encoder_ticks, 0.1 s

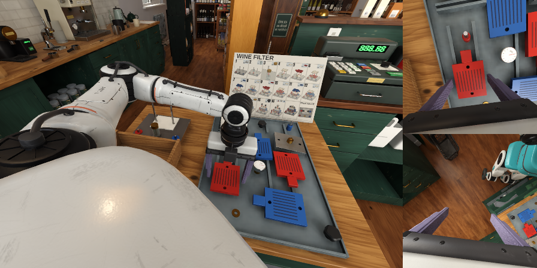R joints 169 54 -140 83 125 -116 18, 360 -421 419, 0 0 -100, 0 100 0, 128. L joints 77 66 -87 121 81 -86 -83, 377 283 36, -1 1 -100, 67 -74 -1, 104. Torso joints 389. Base. Head 54 41. Camera 120 68 505, 44 61 -66, 81 -59 0
3971,2667,455,2992,3476,732,2250,128,2923,2797,1063,3422,2971,1071,1108,104,389,0,0,2048,2663,2518

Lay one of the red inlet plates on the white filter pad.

3970,2667,455,2992,3476,732,2250,128,2918,2795,1060,3420,2965,1076,1108,64,389,0,0,2048,2662,2518
